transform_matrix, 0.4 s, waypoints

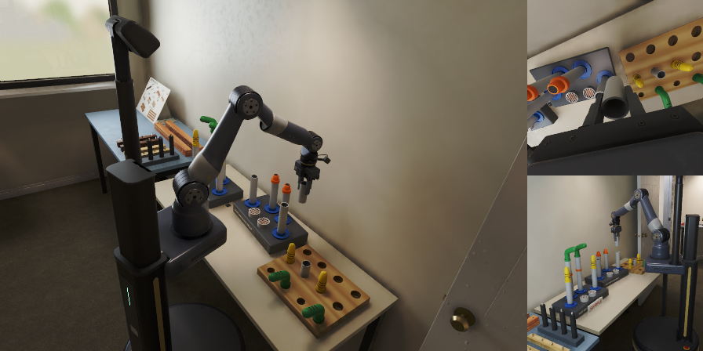R 488 -224 332, -1 0 -100, -31 -95 1, 37. Base. Camera -616 -822 1085, 70 52 -49, 63 -77 8
matrix: 0.950 -0.313 -0.009 0.488 -0.313 -0.950 -0.003 -0.224 -0.008 0.005 -1.000 0.332; gripper: 0.037
base: 0.000 0.000 0.000

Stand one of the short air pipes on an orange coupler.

matrix: 0.939 -0.344 -0.006 0.560 -0.344 -0.939 0.004 -0.096 -0.007 -0.002 -1.000 0.365; gripper: 0.027
